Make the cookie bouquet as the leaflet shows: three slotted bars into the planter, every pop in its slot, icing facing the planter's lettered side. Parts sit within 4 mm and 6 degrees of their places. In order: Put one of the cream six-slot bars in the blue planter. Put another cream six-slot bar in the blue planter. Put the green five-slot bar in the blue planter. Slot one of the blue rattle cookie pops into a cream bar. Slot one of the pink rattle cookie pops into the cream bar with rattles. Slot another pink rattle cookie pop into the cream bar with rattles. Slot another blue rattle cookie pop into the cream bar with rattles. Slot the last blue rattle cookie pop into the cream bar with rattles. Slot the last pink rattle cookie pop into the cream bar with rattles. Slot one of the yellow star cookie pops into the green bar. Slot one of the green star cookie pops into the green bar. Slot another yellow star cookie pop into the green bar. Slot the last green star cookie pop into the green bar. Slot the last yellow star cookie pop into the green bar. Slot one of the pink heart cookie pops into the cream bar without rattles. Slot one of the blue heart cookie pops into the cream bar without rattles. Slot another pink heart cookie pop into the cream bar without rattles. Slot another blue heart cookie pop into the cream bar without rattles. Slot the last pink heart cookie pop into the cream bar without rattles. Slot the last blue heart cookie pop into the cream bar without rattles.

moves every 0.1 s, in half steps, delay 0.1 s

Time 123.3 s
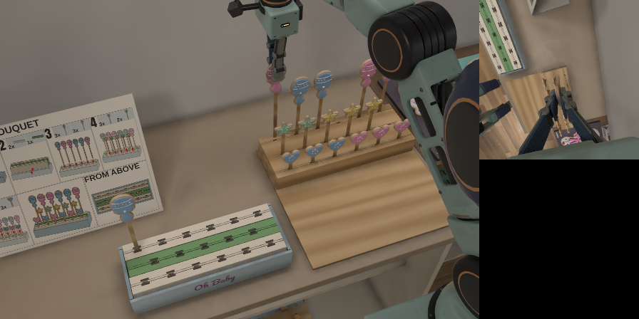C550 R510696477501600500468500595007e554620401

R409498443
R420498428500500503500
R433498418
R436498413e477470447
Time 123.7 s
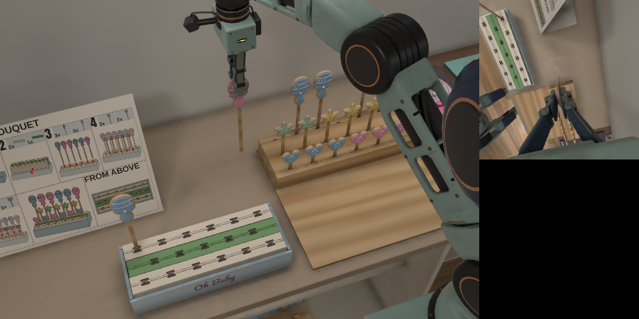C550 R490696464500600500468500595007e546621396

R436500413e474476449
R435500411500500500500e479482455
R436500413
R436500413
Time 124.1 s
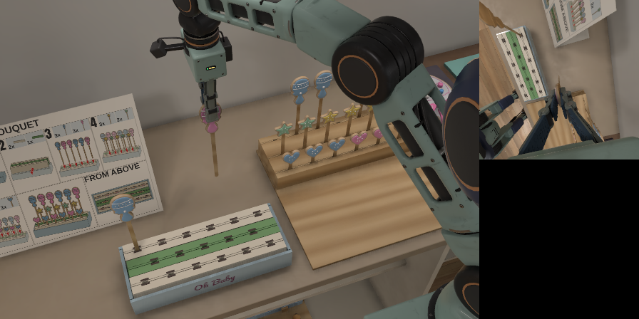C550 R477696447500600500468500595007e540615386

R436500413
R433500410
R436500413
R437500414
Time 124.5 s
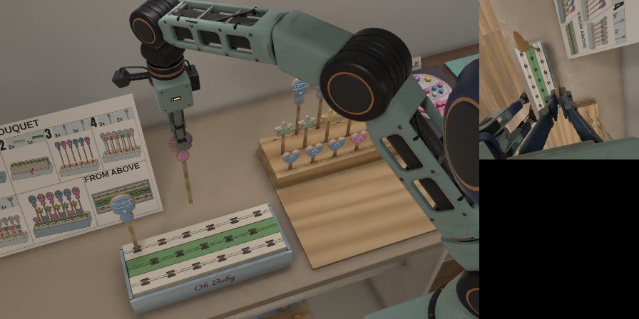C550 R463695428500600500468500595007e535615377

R441502419
R457514442
R474526465
R489526486
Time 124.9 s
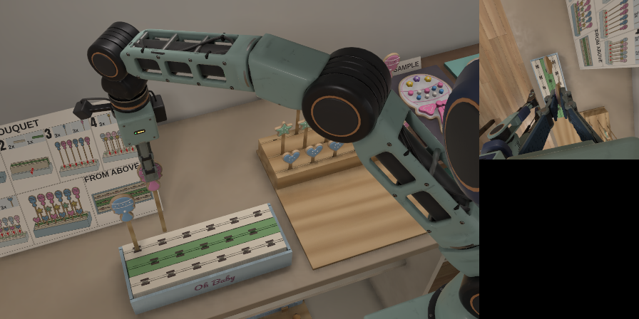C550 R449697408500600500468500595007e529617371

R497516497
R500508500
R500504500
hold
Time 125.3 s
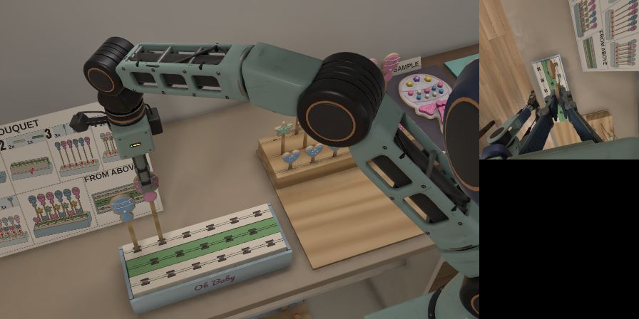C550 R448701406500600500468500595007e527618371

hold
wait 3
R501502502
R501506502
R500510500
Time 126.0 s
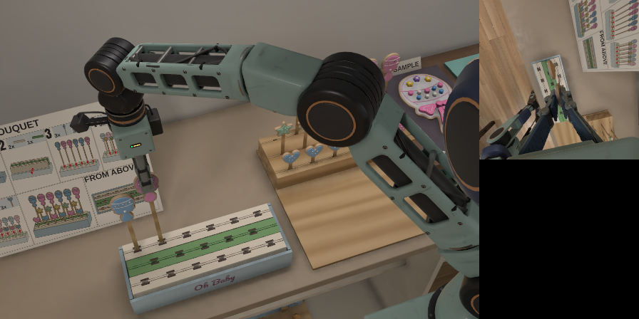C550 R448701406500600500468500595007e528618371

R500512500
R500510500
R502510499501500502500
R500510497
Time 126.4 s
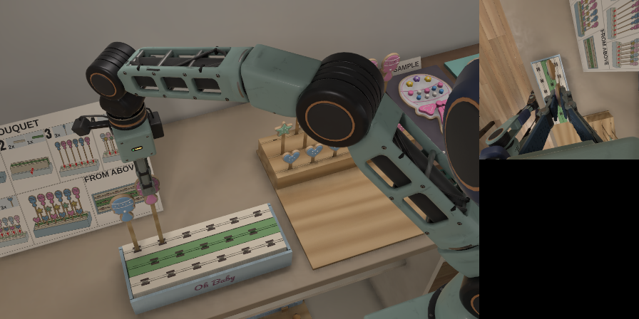C550 R448703406500600500468500595007e527618371

R500508497
R500510497503500500500
R500510497
R500510497
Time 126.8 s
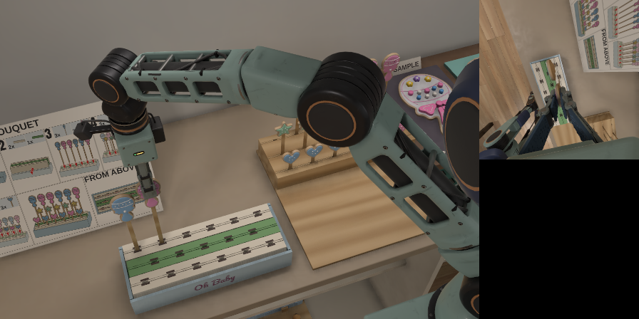C550 R448706406500600501468499595007e528618371

R502510499
R500510497
R500508497501500502500
R500510497
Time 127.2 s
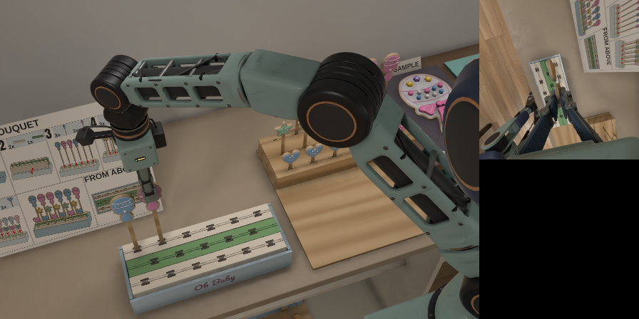C550 R448708405499600502468498595007e528617370

R502510499
R500508500
R500504500
hold
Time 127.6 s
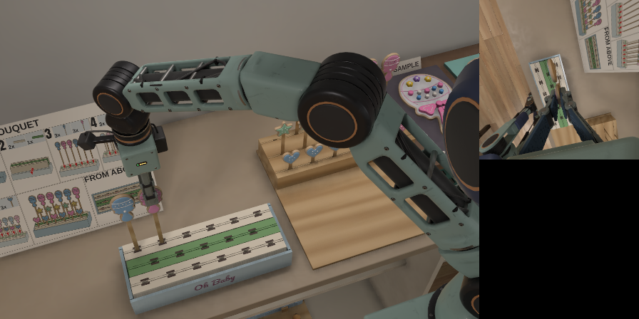C550 R449710405499600502469497595007e528617370

hold
R500500500500500500510
hold
hold
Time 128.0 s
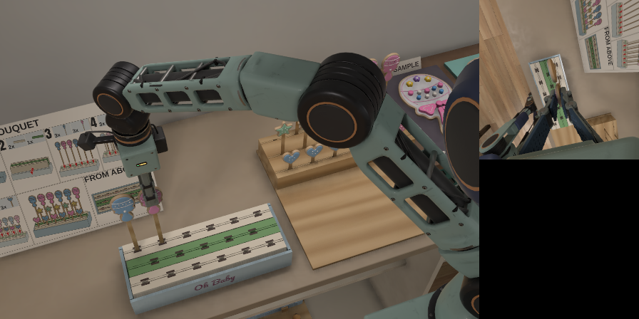C550 R449710405499600502469497595013e528617370

hold
hold
hold
R500484497
R500468497
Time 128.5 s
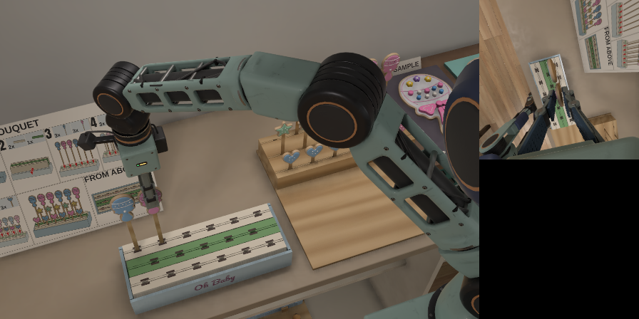C550 R449710405499600502469498595017e528617370

R500448497
R503436503
R516438513
R534454526
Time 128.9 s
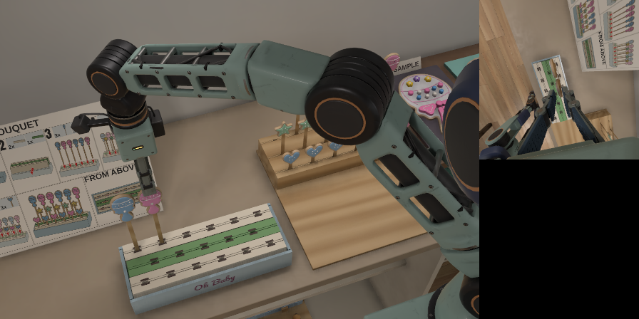C550 R449698405499600503468497595017e530615369

R557478547
R579496565
R586506569499500498500
R587506571
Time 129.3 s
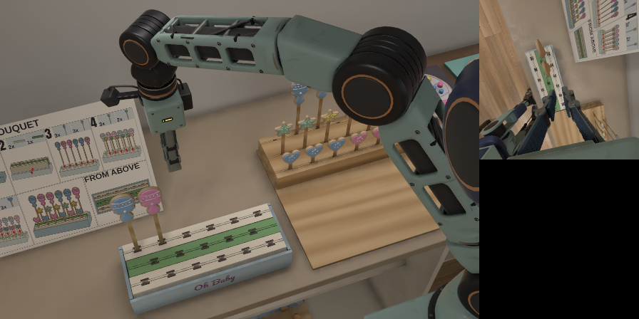C550 R463694417499600502468497595017e538609371

R587504571
R587504568
R590504571
R588506573499500498503e530494517
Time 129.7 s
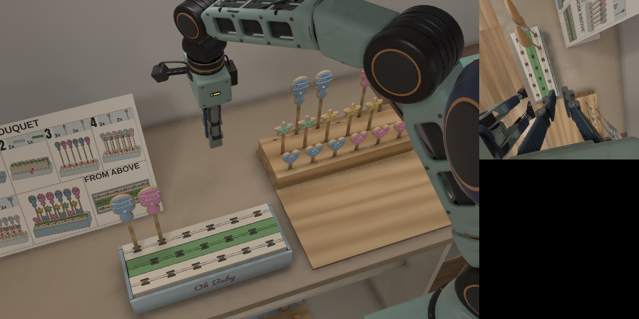C550 R482695432499600502468498595017e548605376

R588504573
R586504569
R587504571
R587506571
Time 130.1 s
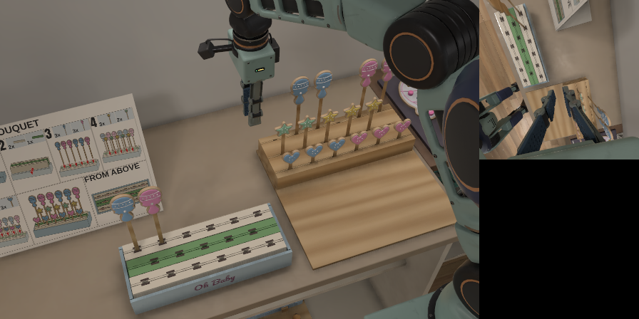C550 R499696446499600501468498595020e555604380

R586506569
R587504571499500498500
R587504571
R587506571
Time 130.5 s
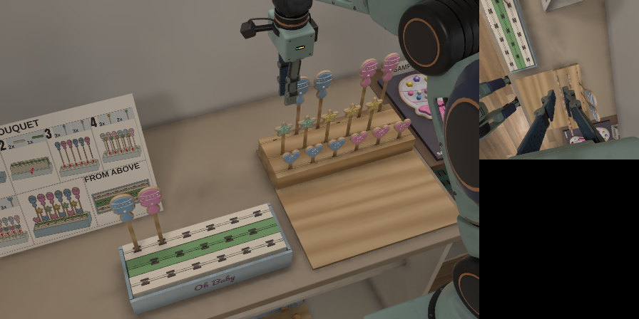C550 R518697462499600501468499595020e561605387

R587504571
R586504569
R587506571
R586506569500500497500
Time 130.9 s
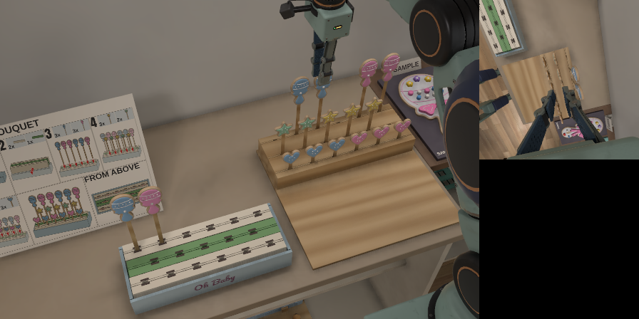C550 R539698480499600500468499595020e567610396

R587504571
R588506573
R584506571500500500500
R582508568
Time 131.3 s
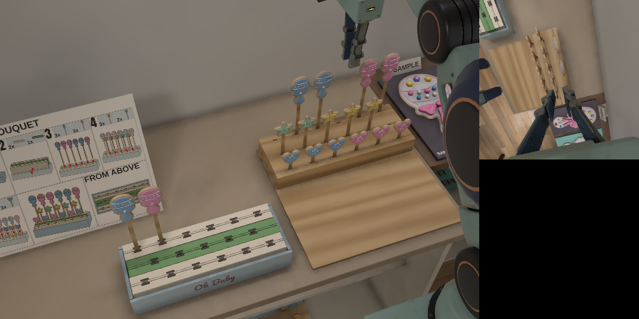C550 R556699494500600500468500595020e573619408

R559518550
R535528530
R514524514
R504518505
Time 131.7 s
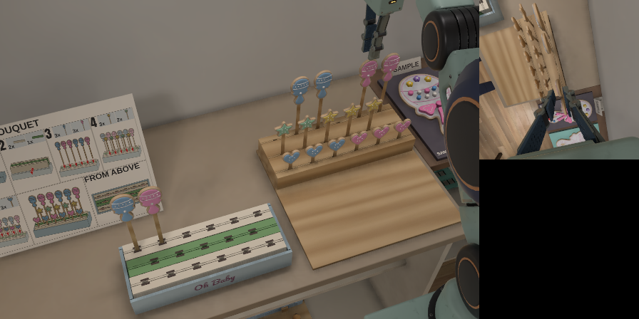C550 R570703505499600500468500595020e579631417

R500508500
R499504498
hold
hold
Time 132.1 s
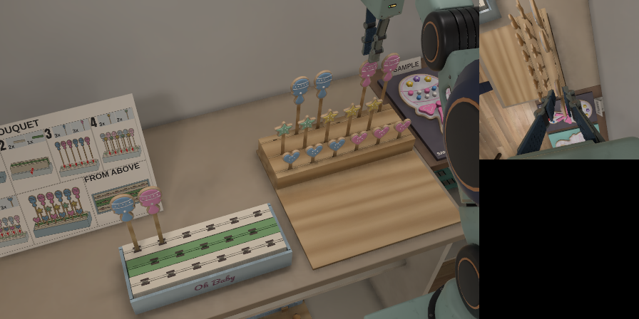C550 R570705505500600500468500595020e579632418

hold
R500514500
R499532498500500500496
R500546497
R500548500500500500495
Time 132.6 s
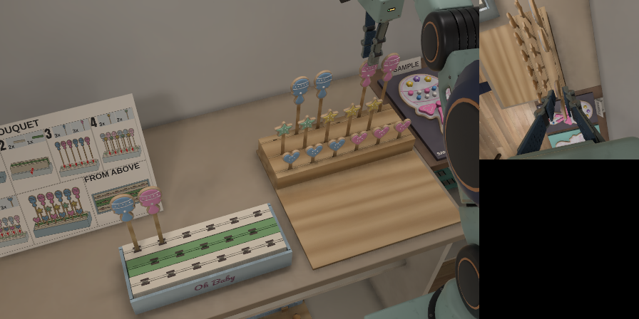C550 R570709505500600500468500595018e579632418

R500536500
R500522500500500500494
hold
R500504500
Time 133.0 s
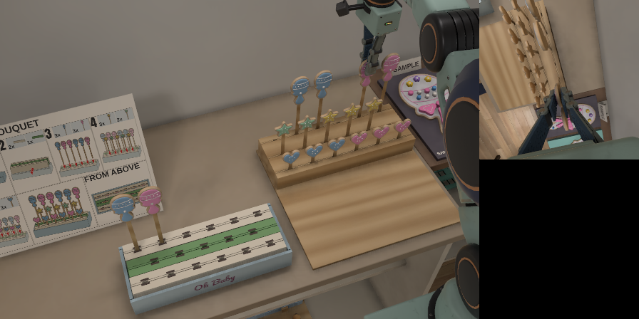C550 R570716505500600500468500595008e579633418

R500504500
R500504500500500500497
hold
hold
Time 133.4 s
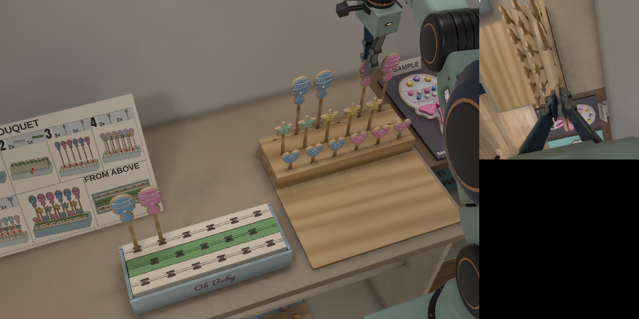C550 R570716505500600500468500595007e579633418

R500488500
R500470500
R500444500
R497430497
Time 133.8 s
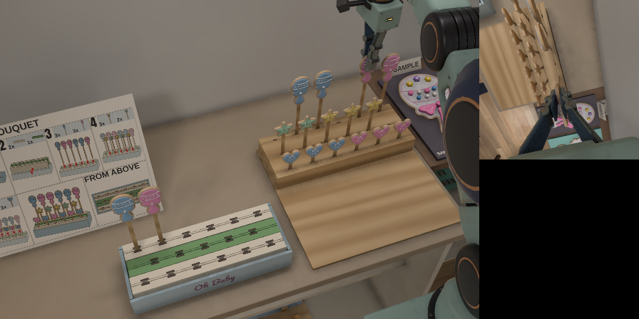C550 R570712505500600500468500595007e579632418

R488428489
R474438472e481462474
R451462453
R429484439
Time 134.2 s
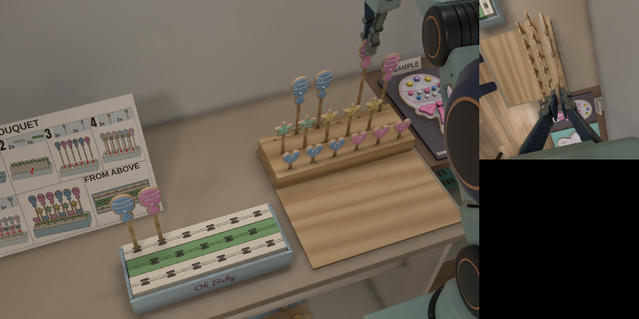C550 R566698501500600501468499595007e578627414

R413494445
R402496456
R398498465
R400496466
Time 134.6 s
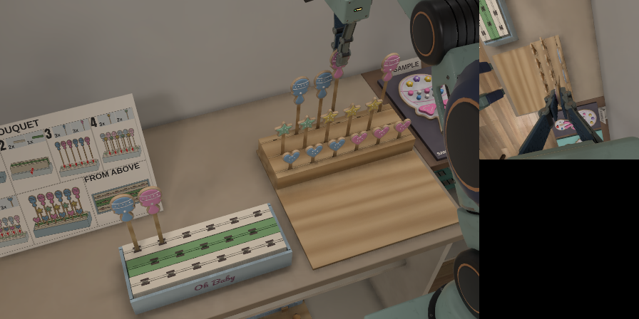C550 R546696489500600501468499595007e570617405

R400496466
R398496467
R398496467
R400496466
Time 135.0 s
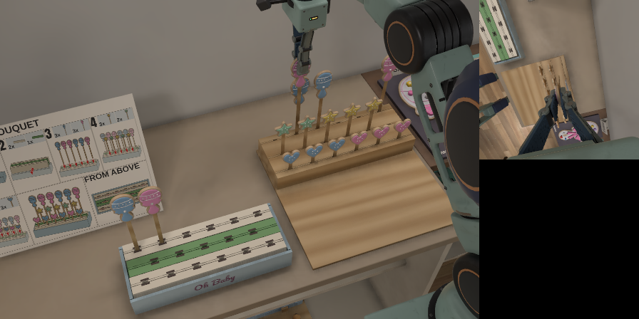C550 R524695482500600500468500595007e561617402

R402496456
R406496448
R415496435500500503500
R425498424
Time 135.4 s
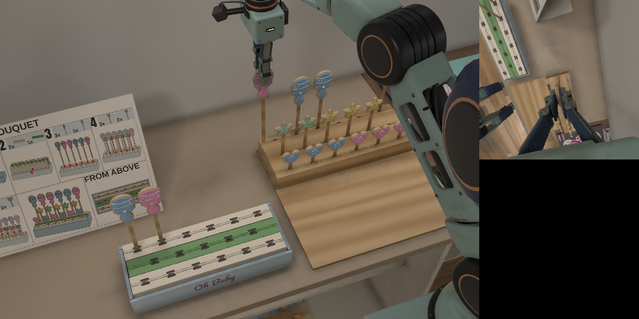C550 R503695471500600500468500595007e551619398

R433500415
R440500415
R440500412
R442498411
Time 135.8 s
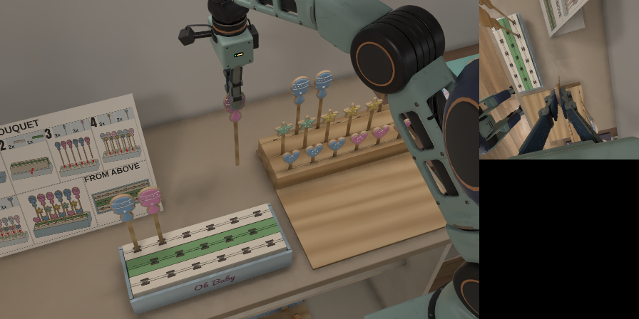C550 R488695453500600500468500595007e547613389

R441500409e478482451
R441500409500500500500e478486454
R442500411
R442498411
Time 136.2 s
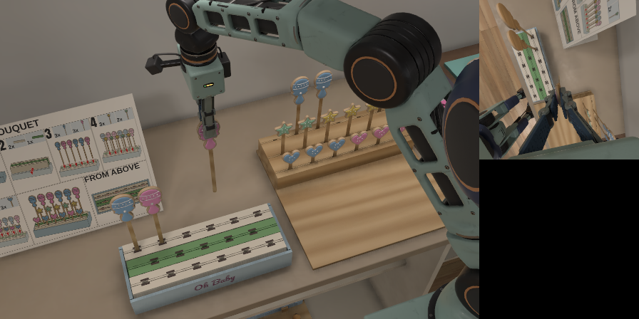C550 R475695432500600500468500595007e543609378

R443500412
R444504416
R460514439
R476526465
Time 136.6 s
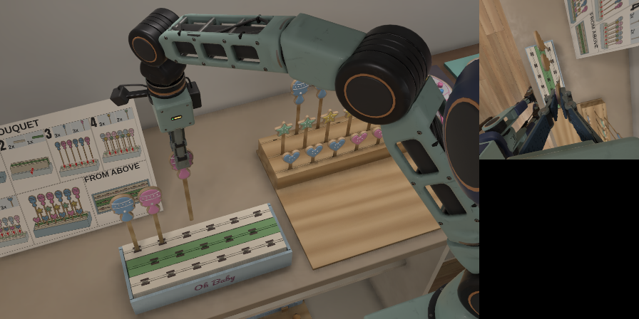C550 R463695414500600500468500595007e539608371

R491526486
R496518495
R499508498
hold
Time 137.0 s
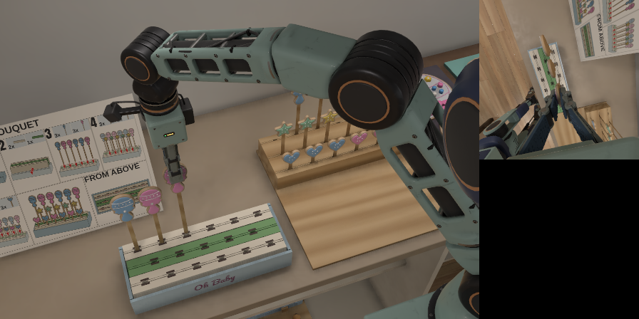C550 R461700411500600500468500595007e537609370

R501500502
hold
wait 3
R500502500
R500506500
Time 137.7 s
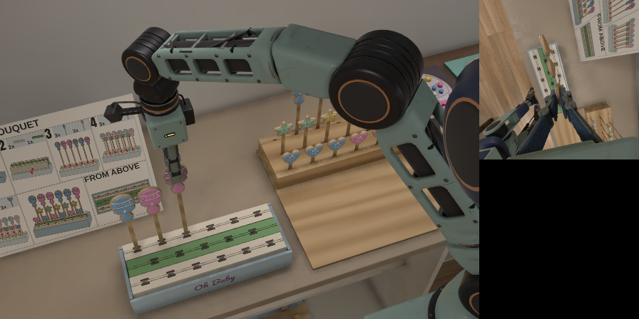C550 R461700411500600500468500595007e537609370

R500510500
R500510500
R500510500
R500510500
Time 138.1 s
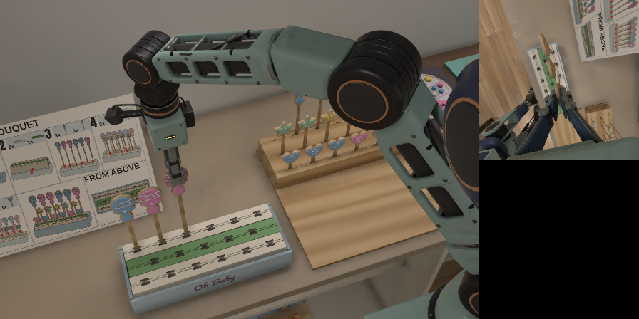C550 R461702411500600500468500595007e536610370

R500510500
R500510497503500500500
R500510497
R500508497
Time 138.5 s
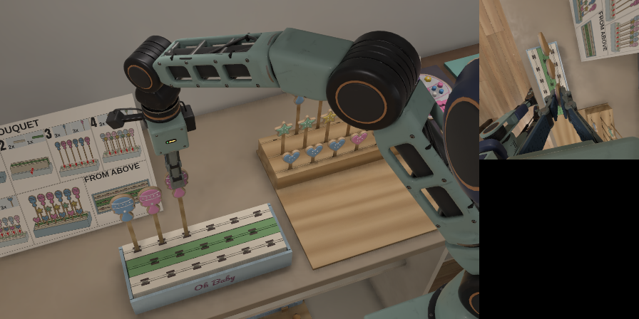C550 R461704411500600501468499595007e536610370

R502510499
R500510497
R500510497503500500500
R500510497
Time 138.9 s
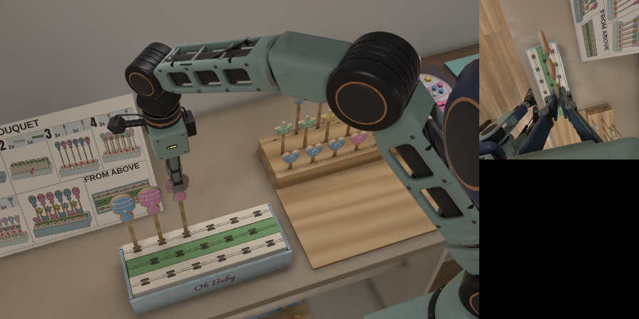C550 R462706410500600501468499595007e536610370

R502510499
R502510499
R500510500
R500508500
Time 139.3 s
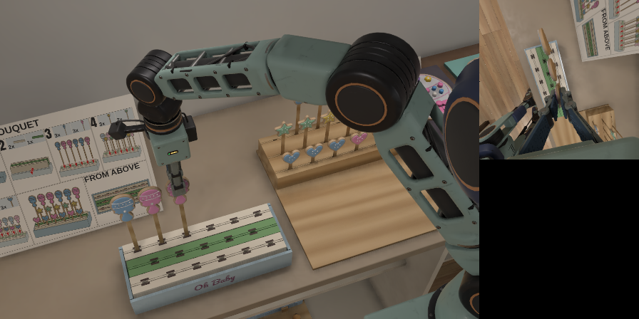C550 R462709410500600502468498595007e536610369

hold
hold
hold
R500500500500500500510
hold
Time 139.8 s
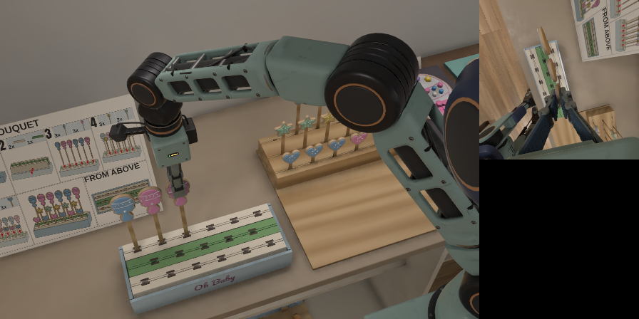C550 R462710410500600502468498595007e535610369

hold
hold
hold
hold
R500486497
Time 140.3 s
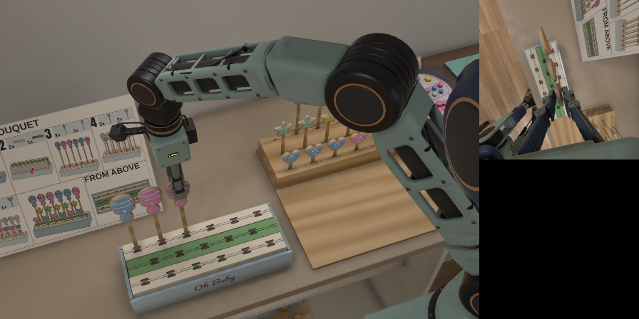C550 R462710410500600502468498595017e535610369

R500468497
R500446497
R503434503
R514440514
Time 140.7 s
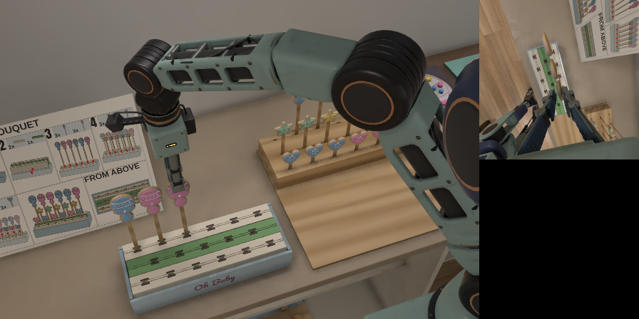C550 R462701409499600503468497595017e537608368

R525456531
R544480554
R561500574
R569508583
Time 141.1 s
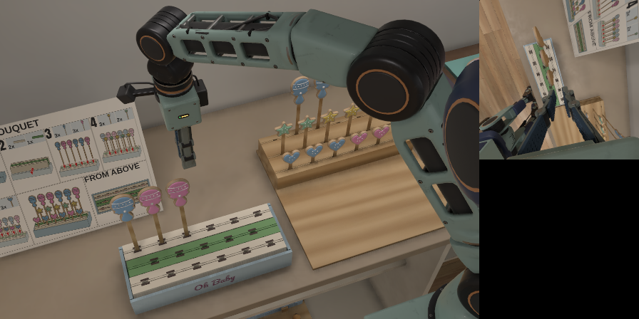C550 R467693416499600503468497595017e542606370

R570508585499500498503
R569508583
R567508585
R567506585500500500500e515508531
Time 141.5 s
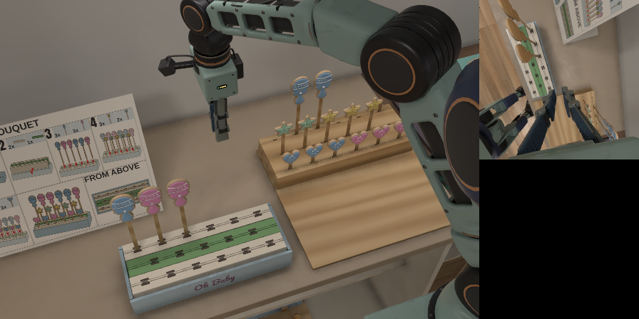C550 R483695435500600502468498595017e547606377

R570506585e514512533
R569508583
R569508583500500500500
R570508585
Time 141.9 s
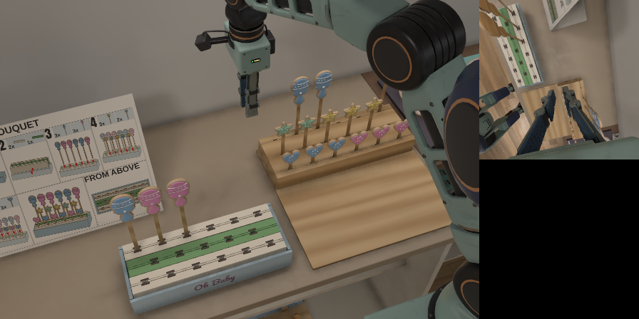C550 R497696453499600501468499595020e551608385

R570508585499500498500
R567508585
R570508585
R569508583
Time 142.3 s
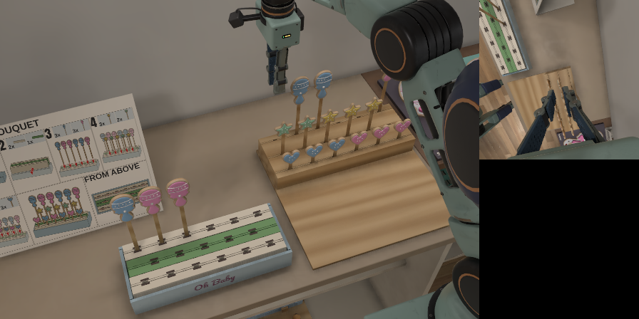C550 R512698472500600500468500595020e555615396

R565508579
R547520560500500500500
R526530535
R510526515
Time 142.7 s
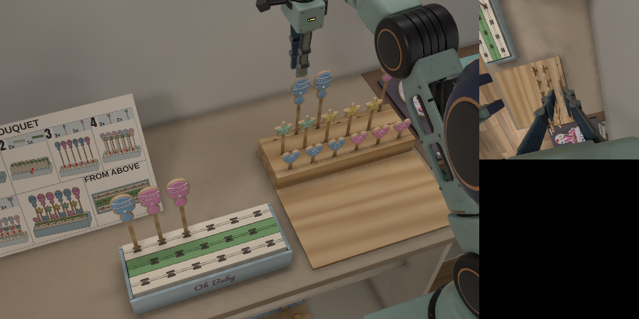C550 R527702490499600499468500595020e559625407

R503516503
R502508499
R500504500
hold
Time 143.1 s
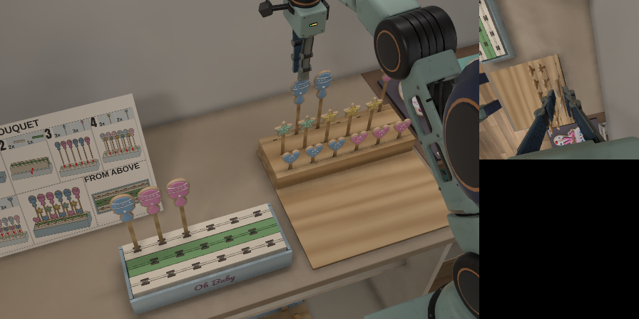C550 R527705491500600500468500595020e560626409

hold
hold
R500516497
R500532497500500500496
R499544498
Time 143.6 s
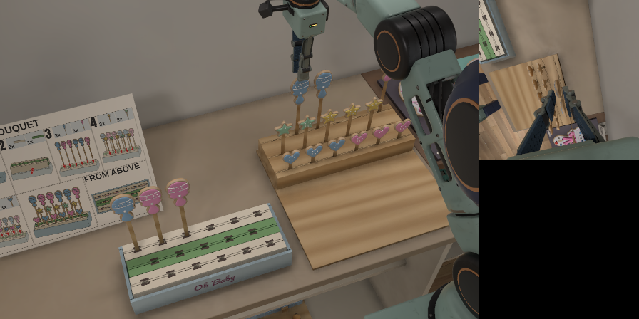C550 R527706491500600500468500595020e559626409

R498546501500500500494
R500536500
R502522499
hold
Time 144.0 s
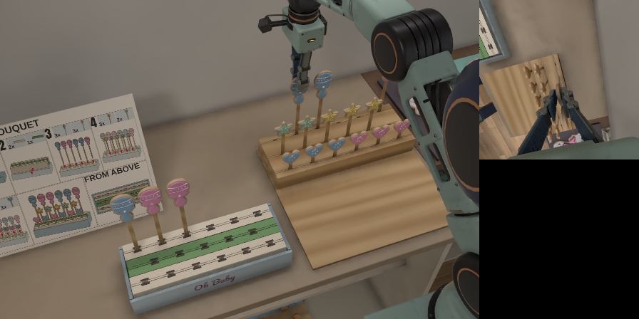C550 R527716490500600500468500595013e559628410

R500502500
hold
R500502500500500500494
hold
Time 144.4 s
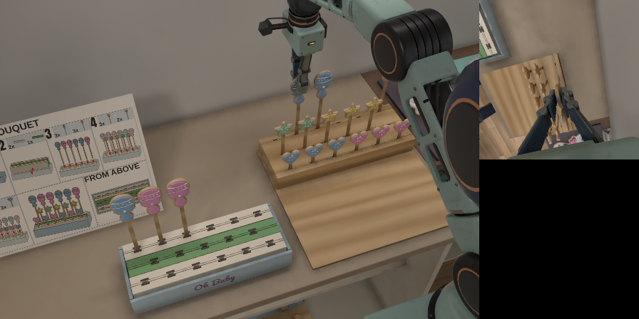C550 R527717490500600500468500595013e559628410

hold
hold
hold
R500500500500500500497
hold
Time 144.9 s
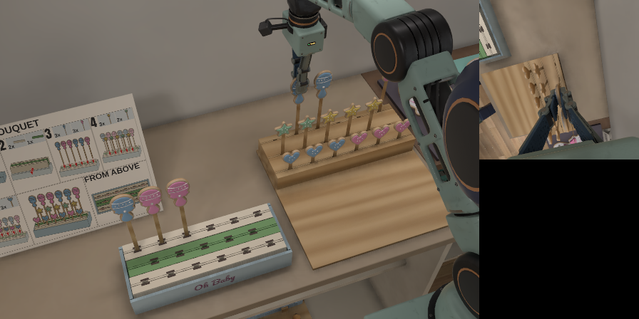C550 R527717490500600500468500595008e559628410

hold
R500486500
R500466500
R500444500
